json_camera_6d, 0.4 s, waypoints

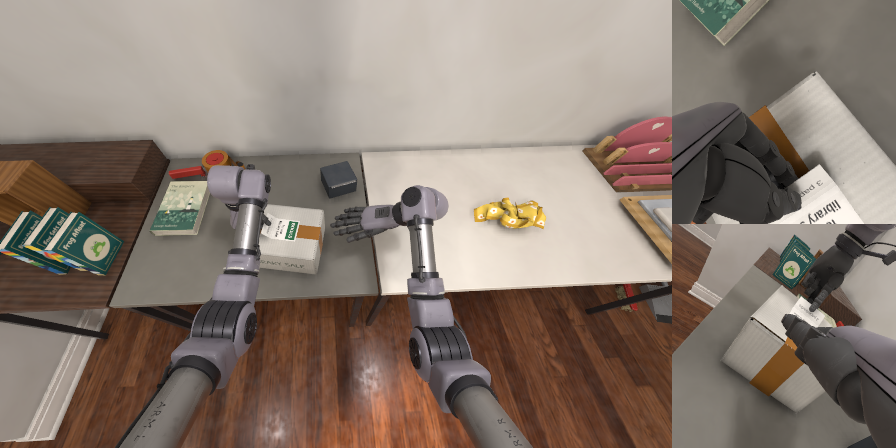R 90 43 757, -17 50 85, -98 -20 -8, 28, tips 55 104 74, 30 141 100, 5 154 102, -20 145 98, -44 122 85. L -221 -3 780, 59 45 67, 80 -19 -57, 0, tips 15 -40 125, 21 -52 126, 5 -52 125, -12 -41 59, -28 -39 53. Base. Head 0 58. Camera 807, 0 -53 -85
{"right": {"position": [0.090, 0.043, 0.757], "rotation": [-0.131, 0.840, -0.526, -0.977, -0.199, -0.076], "gripper": 0.028, "thumb": [0.055, 0.104, 0.074], "index": [0.030, 0.141, 0.100], "middle": [0.005, 0.154, 0.102], "ring": [-0.020, 0.145, 0.098], "little": [-0.044, 0.122, 0.085]}, "left": {"position": [-0.221, -0.003, 0.780], "rotation": [0.126, -0.873, 0.471, 0.800, -0.191, -0.568], "gripper": 0.000, "thumb": [0.015, -0.040, 0.125], "index": [0.021, -0.052, 0.126], "middle": [0.005, -0.052, 0.125], "ring": [-0.012, -0.041, 0.059], "little": [-0.028, -0.039, 0.053]}, "base": [0.000, 0.000, 0.000], "head": [0.000, 1.012]}

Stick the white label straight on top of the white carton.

{"right": {"position": [0.000, 0.045, 0.783], "rotation": [-0.126, 0.841, -0.526, -0.977, -0.196, -0.078], "gripper": 0.028, "thumb": [0.055, 0.104, 0.074], "index": [0.030, 0.144, 0.096], "middle": [0.005, 0.153, 0.101], "ring": [-0.020, 0.144, 0.098], "little": [-0.044, 0.122, 0.085]}, "left": {"position": [-0.221, -0.003, 0.780], "rotation": [0.126, -0.873, 0.471, 0.800, -0.192, -0.568], "gripper": 0.000, "thumb": [0.015, -0.047, 0.123], "index": [0.021, -0.048, 0.124], "middle": [0.005, -0.049, 0.124], "ring": [-0.011, -0.041, 0.059], "little": [-0.027, -0.039, 0.054]}, "base": [0.000, 0.000, 0.000], "head": [0.003, 1.013]}
